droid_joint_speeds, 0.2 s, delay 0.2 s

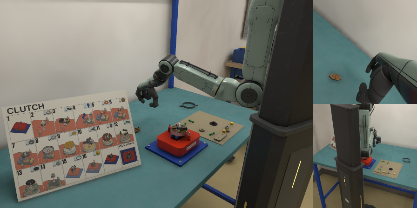R joints -35 -8 115 -16 -71 15, 461 219 118, 5 -8 -100, 95 31 2, 23, tips 22 27 128, 22 86 130, 8 52 89, -13 48 79. Torso joints 841. Base. Camera -514 694 587, 81 -44 -39, -46 -89 3

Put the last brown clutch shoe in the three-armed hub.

[0.27, 0.02, -0.10, 0.75, 0.12, -1.00, 0.80, 0.000, 0.000, 0.000, 0.000, 0.000, 0.000, 0.000, 0.000, 0.000, 0.000, 0.000, 0.000, 0.000, 0.000, 0.000, 0.00]
